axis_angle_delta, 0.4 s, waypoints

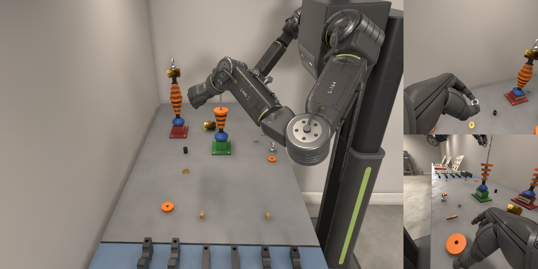R 221 -298 53, -40 41 -82, 71 70 0, 51, tips 13 -4 104, 12 83 106, 6 36 62, -8 33 56, -18 33 50. L 488 86 281, 6 -57 -82, -100 -9 0, 4, tips 14 -28 104, 13 -50 105, 6 -38 52, -9 -35 47, -18 -35 43. Base. Camera 412 975 663, 7 -87 -49, -100 -5 -4

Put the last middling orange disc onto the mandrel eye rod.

right position: -0.2 0.2 -0.3; gripper: 5.1; thumb: 0.0 0.1 0.0; index: 0.0 0.0 0.0; middle: 0.0 0.0 0.0; ring: 0.0 0.1 0.0; little: 0.0 0.0 -0.1
left position: -6.7 -13.0 6.5; rotation: 0.01 0.00 -1.00 20.7; gripper: 0.0; thumb: 0.1 -1.1 -0.4; index: 0.2 1.1 -0.4; middle: 0.0 0.0 0.0; ring: 0.0 0.0 0.0; little: 0.0 0.0 0.0
base: 0.0 0.0 0.0
